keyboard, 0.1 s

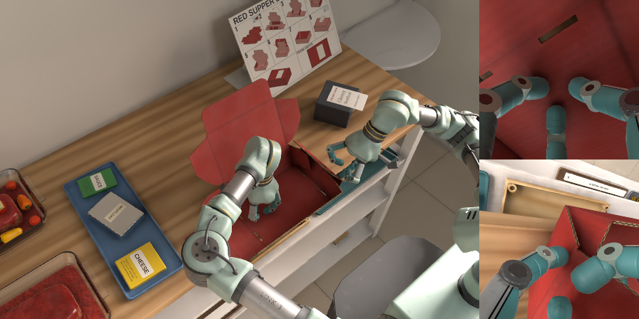R 265 985 734, -41 90 -16, -79 -44 -44, 10, tips 0 1 147, 17 10 109, -16 10 108. L 41 1040 658, 0 100 1, -59 -1 81, 21, tips 0 18 147, 16 -10 147, -15 -12 147. Base. Camera 1058, -1 78 63, 100 1 0

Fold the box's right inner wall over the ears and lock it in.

R> d11 r4 w13 k1 q2 z2 L> z5 index -1 1 0 middle 1 1 1
